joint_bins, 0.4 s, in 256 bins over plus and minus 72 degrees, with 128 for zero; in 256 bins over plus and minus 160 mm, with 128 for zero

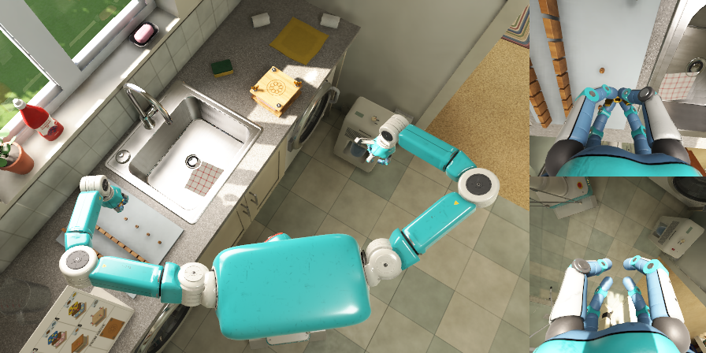R joints 115 85 -117 109 111 -73 96, 418 -383 231, 0 0 -100, 50 -86 0, 26, tips 0 -20 123, 20 0 123, 0 20 123, -20 0 123. L joints 62 96 -79 87 -77 71 16, 397 595 126, 1 1 -100, 97 23 1, 8, tips 0 9 121, 9 0 121, 0 -12 123, -12 0 124. Torso joints 555. Base. Camera -64 55 1438, 36 -2 -93, -12 -99 -3

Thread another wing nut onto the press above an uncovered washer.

128 128 128 128 128 128 128 54 128 128 128 128 128 128 128 128 128 128 128 128 149 132 132 151 129 148 212 0 128 128 128 128 127 129 127 129 128 128 127 128 129 128 128 128
